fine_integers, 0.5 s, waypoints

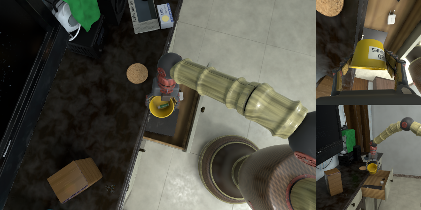R 354 -611 1004, 21 19 -96, -88 47 -10, 94. Camera 447 -476 1890, -9 -16 -98, -87 49 0
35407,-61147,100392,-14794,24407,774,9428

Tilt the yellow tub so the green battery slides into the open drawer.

26127,-64794,93181,-19198,24224,-835,9248
